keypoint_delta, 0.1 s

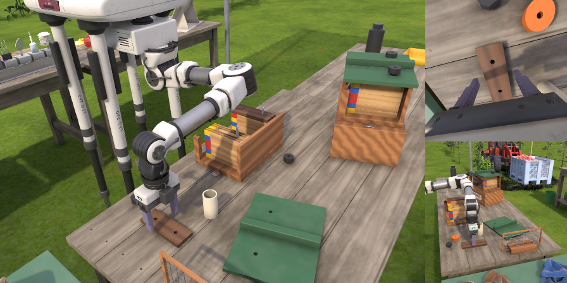R -166 634 638, 0 100 -1, 65 1 76, 76. Base. Camera 672, -3 53 85, 100 5 0

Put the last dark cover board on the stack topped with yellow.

R500522499 B500500500
